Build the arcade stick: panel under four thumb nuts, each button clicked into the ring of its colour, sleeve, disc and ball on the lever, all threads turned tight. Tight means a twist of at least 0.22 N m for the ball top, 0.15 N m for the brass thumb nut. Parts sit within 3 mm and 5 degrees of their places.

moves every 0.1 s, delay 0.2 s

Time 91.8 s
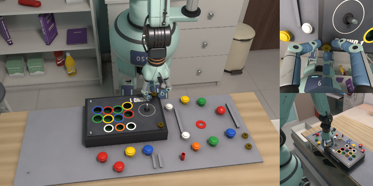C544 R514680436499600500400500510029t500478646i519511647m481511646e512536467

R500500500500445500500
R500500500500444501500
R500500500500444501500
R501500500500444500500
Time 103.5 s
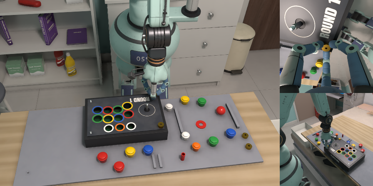C544 R514681436500600499514501599015t500485646i514507646m487508646e512537466

R500500500500544499500t500508496i490495494m509493494
R500500500500553499500i489494494m510492494
R500500500500556500500t500510495i487493493m511492493
R500500500500555500500t500511495i486492492m513491492
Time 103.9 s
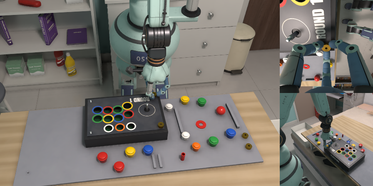C544 R514681436500600499563500577015t500485646i514507646m487508646e512537466

R500500500500557499500i485492492m513490492
R500499500500556499500
R500499500500555499500
R500500499500555500500
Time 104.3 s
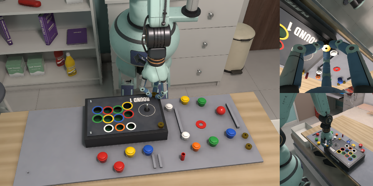C544 R514681436500600499599500515015t500485646i514507646m487508646e512537466

R500500499500556500500
R500499500500557499500
R499499500500556499500
R499500500500556499500
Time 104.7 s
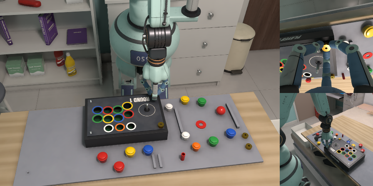C544 R514681436500600500571500430015t500485646i514507646m487508646e512537466

R499500500500555500500
R499499500500557500500
R500499500500556499500
R500500500499555499500
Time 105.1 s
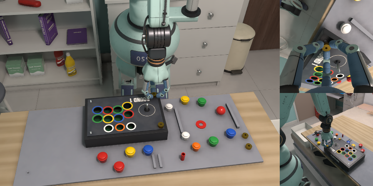C544 R514681436500600500495500400015t500485646i514507646m487508646e512537466

R499500500500555500500
R500499500500556500500
R500499500500557500500
R500500501500556499500
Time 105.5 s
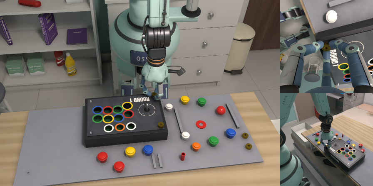C544 R514681436500600500430500428015t500485646i514507646m487508646e512537466

R500500501499555499500
R500499500500556500500t500512494m512489492
R500499500500556500500
R500500500500557500500
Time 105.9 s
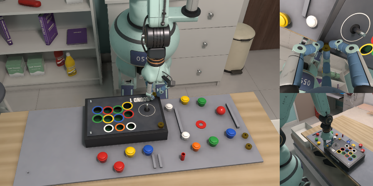C544 R514681436500600500401500513015t500485646i514507646m487508646e512537466

R500499501500557500500
R500499500500556499500
R500500500500553499500
R500499500500533500500
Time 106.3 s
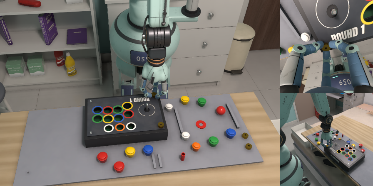C544 R514681436500600500444500583015t500485646i514507646m487507646e512537466

hold
R500499500500502500500t500510495i487494493m510491494
Rt500508496i489495494m508492495
hold
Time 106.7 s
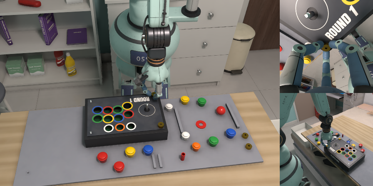C544 R514681436500600500470500596015t500485646i513508646m487507646e512537466

Ri490495495
Rm509493495
hold
R501499500
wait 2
Rt500507497i492495496m507494496
R500499500500496500500t500502499i497498499m503498499
R500499500500477501500t500499500i501501500m499501500
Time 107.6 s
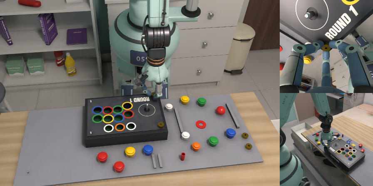C544 R514681436500600500470500595015t500484646i514508647m486507646e512537466

R500499500500456501500t500497500i503502500m497502500
R501500500500446500500t500495500i505502500m496503500
R500500500500444500500t500494500i505502500m495503500
R500500500500444500500t500496500m497502500
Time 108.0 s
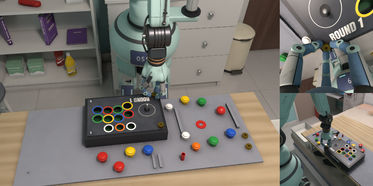C544 R514680436500600500426500567022t500481647i516510647m483509647e512536467

R500500500500443501500
R500500500500444501500
R500500500500443500500
R500500500500445500500
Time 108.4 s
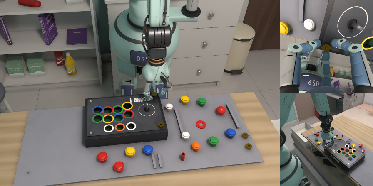C544 R514680436500600499401499489029t500477647i519511647m481511647e512536467

R500500500500443501500
R500500500500444501500
R500500500501444500500
R500500500501444500500
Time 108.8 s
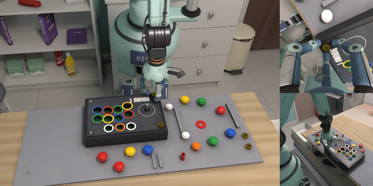C544 R514680436500600499441499419029t500477647i520511647m481511647e512536467

R500500500500444501500
R500500500500445501500
R500500500500443500500
R500500500500445500500
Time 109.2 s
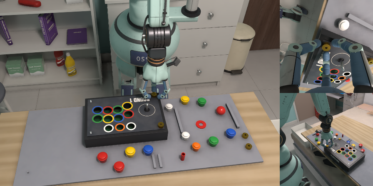C544 R514680436500600500510500401029t500477647i520511647m481511647e512536467

R500500500500445501500
R500500500500444501500
R500500500500444501500
R500500500500445500500
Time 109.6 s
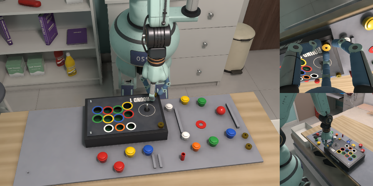C544 R514680436500600500587500450029t500477647i520511647m481511647e512536467

R500500500500444500500
R500500500500444501500
R500500500500445501500
R500500500500444501500
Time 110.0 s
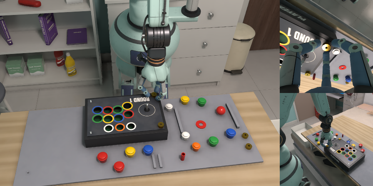C544 R514680436500600499595500530029t500477647i520511647m481511647e512536467

R500500500500444501500
R500500500500445500500
R500500500500448500500
R499500500500467500500
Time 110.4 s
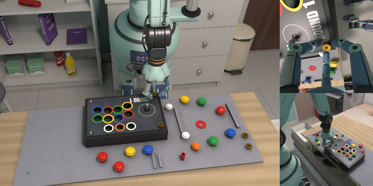C544 R514680436500600500542500591029t500477647i520511647m481511647e512536467

hold
R500500500
hold
hold
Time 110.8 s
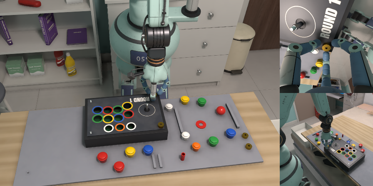C544 R514680436500600500514500599029t500477647i520511647m481511647e512536467

hold
hold
R500501500
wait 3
Rt500505500i495497500m505498500
